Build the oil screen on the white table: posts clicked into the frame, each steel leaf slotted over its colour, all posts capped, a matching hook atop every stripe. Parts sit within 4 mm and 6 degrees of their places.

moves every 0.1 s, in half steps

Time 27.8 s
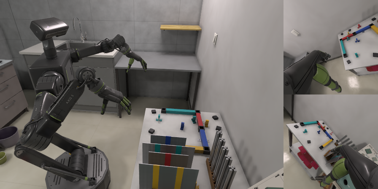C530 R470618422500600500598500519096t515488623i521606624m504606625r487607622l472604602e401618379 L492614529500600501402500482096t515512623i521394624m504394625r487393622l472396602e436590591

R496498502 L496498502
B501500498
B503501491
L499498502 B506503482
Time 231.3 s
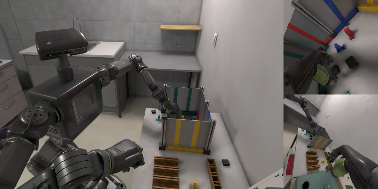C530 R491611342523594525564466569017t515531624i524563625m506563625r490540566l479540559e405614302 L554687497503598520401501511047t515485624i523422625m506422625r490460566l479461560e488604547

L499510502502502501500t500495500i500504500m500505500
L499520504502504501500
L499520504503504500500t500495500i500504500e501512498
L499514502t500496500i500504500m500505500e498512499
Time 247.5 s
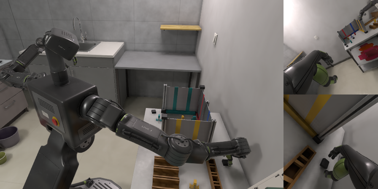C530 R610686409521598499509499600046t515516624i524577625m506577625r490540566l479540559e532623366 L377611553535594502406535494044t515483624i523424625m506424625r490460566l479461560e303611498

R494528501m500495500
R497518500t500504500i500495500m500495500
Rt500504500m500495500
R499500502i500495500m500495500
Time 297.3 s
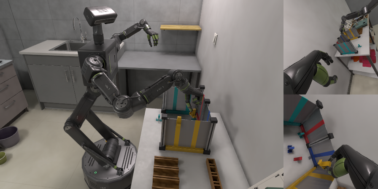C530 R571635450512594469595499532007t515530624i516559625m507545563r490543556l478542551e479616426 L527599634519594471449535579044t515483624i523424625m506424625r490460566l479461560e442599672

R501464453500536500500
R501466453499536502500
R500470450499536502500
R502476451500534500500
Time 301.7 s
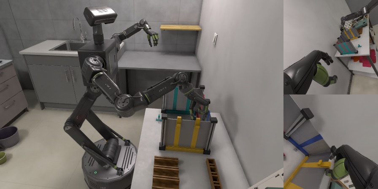C530 R572636432498593465599497487020t515522624i515571625m506543573r490541564l479539559e481616427 L526599634519594471449535579044t515483624i523424625m506424625r490460566l479461560e442599672

R498468499r500500502l500500501
R497464500r500499501
R498470499
R497484498
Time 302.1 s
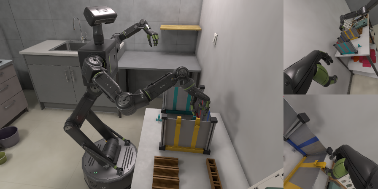C530 R572630432498594465599497487019t515523624i515571625m506543574r490540566l478539559e482613427 L526599634519594471449535579044t515483624i523424625m506424625r490460566l479461560e442599672

hold
hold
hold
R495496506498494499500t500502499e496494495
R492496517497488498500t500507499i501495500m500500499r500500499l501500499
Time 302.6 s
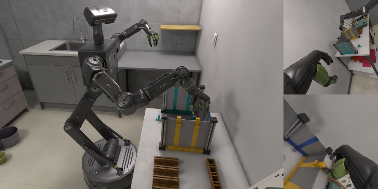C530 R572630433499593464599497489019t515524624i515571625m506543574r490540566l478539559e482613427 L527599634519594471449535579044t515483624i523424625m506424625r490460566l479461560e442599672

R490506530495482496500t500502500i500499500m500500501r500500501l501500500
R486524542494474498500t500504499i501496499m500500499r500500499l500500499
R484536548494468498500t500498500i500501500m500500501r500500501l500500501
R483544552492464497500i500500501
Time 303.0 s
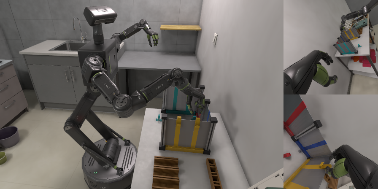C530 R570634441507592461600495507013t515528623i516568624m506543573r490540565l479539559e478616425 L526599634519594471449535579044t515483624i523424625m506424625r490460566l479461560e442599672

R483548552492464497500
R484550551494462495500t500498501
R484552548494462495500
R485554546492462497500
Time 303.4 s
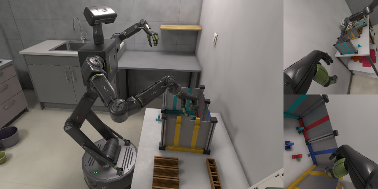C530 R568645452522589459594493535016t515525624i515569626m506543574r490540566l479539560e473621423 L526599634519594471449535579044t515483624i523424625m506424625r490460566l479461560e442599672

R488554546491464496500
R488554546492464497500
R491554546492462497500
R492552544492462497500
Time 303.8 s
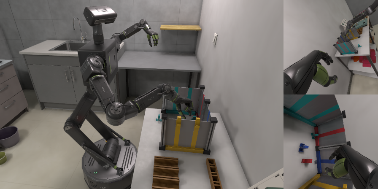C530 R566657462535585461580494559017t515525625i515569626m506543574r490540566l479539560e469625423 L527599634519594471449535579044t515483624i523424625m506424625r490460566l479461560e442599672

R493552542494464495500
R494550541494464495500
R494550541492462497500
R497548540492462497500
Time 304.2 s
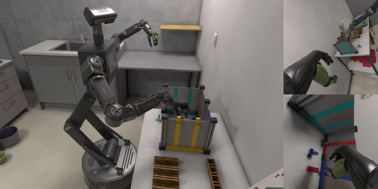C530 R566668472547582467561497579017t515525625i515569626m506543574r490540566l479539560e468628424 L527599634519594471449535579044t515483624i523424625m506424625r490460566l479461560e442599672

R498546536494466495500
R497542530495468496500
R495534519496474499500
R498524509497482498500
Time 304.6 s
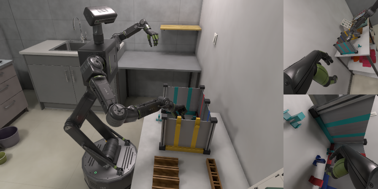C530 R566678479555580476541499591017t515525625i515569626m506543574r490540566l479539560e470629426 L527599634519594471449535579044t515483624i523424625m506424625r490460566l479461560e442599672

R498512503
R497504500500498500500
hold
hold
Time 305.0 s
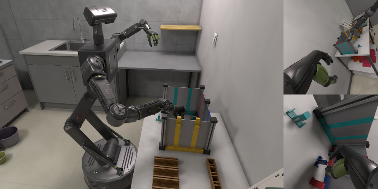C530 R566680480557579477537500593017t515525625i515569626m506543574r490540566l479539560e470629426 L526599634519594471449535579044t515483624i523424625m506424625r490460566l479461560e442599672

R497512498t500506500i500493500
R497524498
R497526500t500506500i500493500
R498516499t500505500i500493500
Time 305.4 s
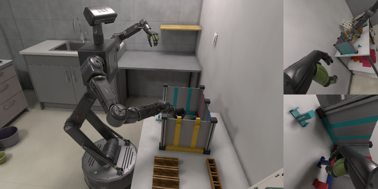C530 R566684480557579477538500593008t515530625i516563626m506543574r490540566l479539560e470630427 L527599634519594471449535579044t515483624i523424625m506424625r490460566l479461560e442599672

R497508498t500505500i501493500
Rt500505500i501493500
Rt500505500i501492499
Rt500504499i500494498
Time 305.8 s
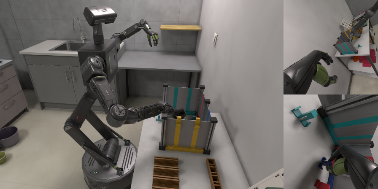C530 R566685480557579477538500593002t515534625i516557627m506543574r490540566l479539560e470631427 L526599634519594471449535579044t515483624i523424625m506424625r490460566l479461560e442599672

Rt501508497i502491496m500500498r500500498l500500498
R498496499t501513495i502488495m500500497r500500497l501500497
R498484499500502500500
R500468500500508500500i502488496m500500497r500500497l501501497
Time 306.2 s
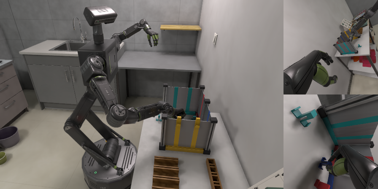C530 R566684480556579477538500592000t515534624i516556626m506543572r490540564l479539557e470631427 L527599634519594471449535579044t515483624i523424625m506424625r490460566l479461560e442599672

R500454500500518500500m500500497r500500497
R500446500500528500500m500500497l500500498
R504440498500534500500t502512496i502487495m500500497r500500497l500500498e511502508
R508434496502538501500
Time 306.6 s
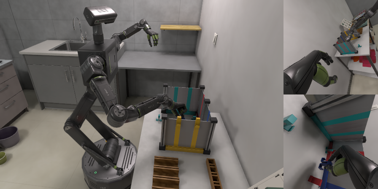C530 R566673479551579467554500584000t515535624i517556626m506544568r490540561l479540555e471631428 L526599634519594471449535579044t515483624i523424625m506424625r490460566l479461560e442599672

R510430493502538501500m500500497r500501497l500501498
R513428490500538500500
R519428482500538500500t502512497m500500497r500501498l500501498
R525432474500540500500
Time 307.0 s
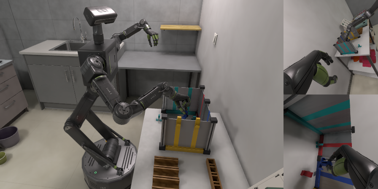C530 R569659477539580455576500565000t515535624i517556626m506544565r490541558l479541553e477630432 L527599634519594471449535579044t515483624i523424625m506424625r490460566l479461560e443599672

R531434463499540502500
R533436460499538502500t503512496i501488496m500501498r499501499l500501499
R534434455500538500500
R529434455500538500500
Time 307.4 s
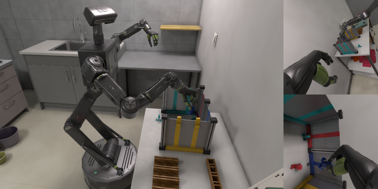C530 R576645468524580445591501541001t516535624i516556626m506545563r490542557l478542551e486625438 L527599634519594471449535579044t515483624i523424625m506424625r490460566l479461560e442599672

R528434456498538499500r500502499
R531438459498538499500
R539448459498538499500
R545458461497538500500
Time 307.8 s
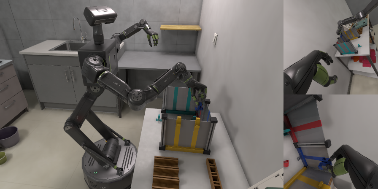C530 R583633459508580441599501514001t516535624i516556626m506545563r490543556l478542551e495617445 L526599634519594471449535579044t515483624i523424625m506424625r490460566l479461560e442599672

R548468463498536499500
R547478468498532499500
R535494474498524499500
R520504483498516499500
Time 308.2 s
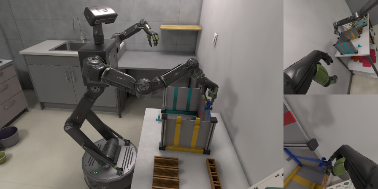C530 R592628453493580440599501489001t516535624i516556626m506545563r490543556l478542551e503609456 L527599634519594471449535579044t515483624i523424625m506424625r490460566l479461560e442599672

R507506490498508499500
hold
hold
R500504497498494493500
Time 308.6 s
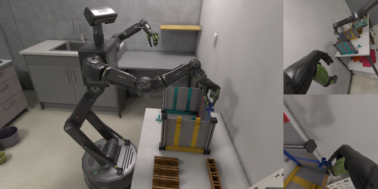C530 R593629452491580440599501486001t516535624i516556626m506545563r490543556l478542551e504608457 L526599634519594471449535579044t515483624i523424625m506424625r490460566l479461560e442599672

R500510497496490492500
R497512498
R496508499500498497500
R498510499
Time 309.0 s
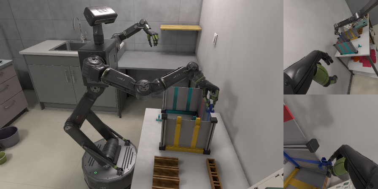C530 R593631452497579438599497490001t516535624i516556626m506545563r490543556l478542551e503611455 L526599634519594471449535579044t515483624i523424625m506424625r490460566l479461560e442599672

R498512499
R498508499
hold
hold
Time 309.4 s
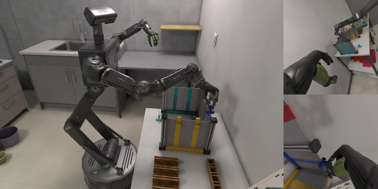C530 R594633452497579438599496490001t516535624i516556626m506545563r490543556l478542551e502612455 L527599634519594471449535579044t515483624i523424625m506424625r490460566l479461560e442599672

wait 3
R496498499
hold
Rt501511496i502487495
hold
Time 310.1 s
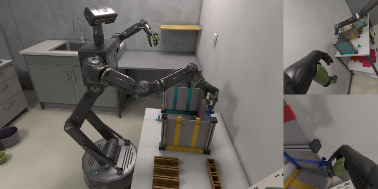C530 R593633452497579438599496490001t516535624i516556626m506545563r490543556l478542551e502612455 L526599634519594471449535579044t515483624i523424625m506424625r490460566l479461560e442599672

hold
R497508498
R497520498
R497526498
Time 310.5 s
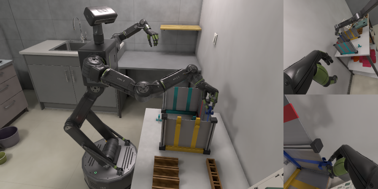C530 R593635452497579438599496490001t516534624i516556626m506545563r490543556l478542551e502613455 L526599634519594471449535579044t515483624i523424625m506424625r490460566l479461560e442599672

R500522497502500501500
R498514499
Re501494498
hold
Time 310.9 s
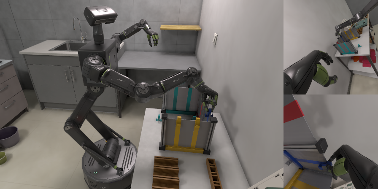C530 R594639452496579439599497490001t515534624i516556626m506545563r490543556l478542551e502614455 L527599634519594471449535579044t515483624i523424625m506424625r490460566l479461560e442599672

hold
R497498498500500500500t501509498i502491497
Rt500503499i500497499
Rt500499500i500501500
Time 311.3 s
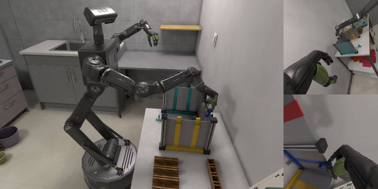C530 R593639452496579439599497490002t516534624i517556626m506545563r490543556l478542551e502614454 L526599634519594471449535579044t515483624i523424625m506424625r490460566l479461560e442599672

Rt500497500i499503500
Rt500495500i499505500
R498498499t500489500i499513499m500499505r500498503l501498502
Rt500493500i499511499m500499504r500499503l500499503
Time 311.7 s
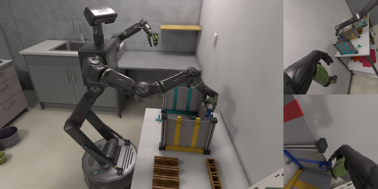C530 R593639452496579439599497490010t515528624i515562626m507544563r490543556l478542551e502614455 L526599634519594471449535579044t515483624i523424625m506424625r490460566l479461560e442599672

Rt500497500i500507500m500499508r500498507l501498506
Rr500499503l500499503
Rr500500502
Rm500500502r500500502l500500502
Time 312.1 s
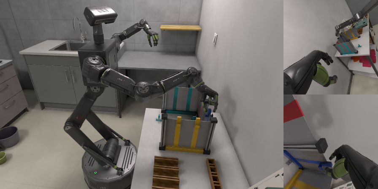C530 R594639452496579439599497490016t515525624i515569626m507543571r490541561l478540556e502614455 L527599634519594471449535579044t515483624i523424625m506424625r490460566l479461560e442599672

Rm500500502r500500503
R497494498m500500502r500500502
R497480498m500500502r500500502l500500502
R497464498
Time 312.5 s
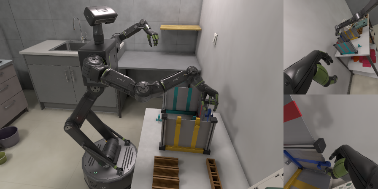C530 R593636452496579439599497490016t515525624i515569626m507543573r490541564l478540559e502613454 L527599634519594471449535579044t515483624i523424625m506424625r490460566l479461560e442599672

R497460500500494500500
R496466502498488499500r500499501l501499501
R492470511500480497500
R489470522500470497500
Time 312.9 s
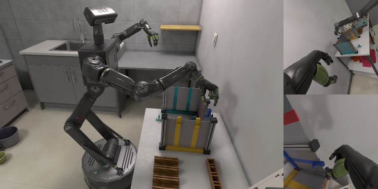C530 R593629454504578438600496502016t515525624i515569626m507543574r490540566l479539560e501611452 L527599634519594471449535579044t515483624i523424625m506424625r490460566l479461560e442599672

R486472532500464497500
R483480540500464497500
R479488544500464497500
R475496546500462497500
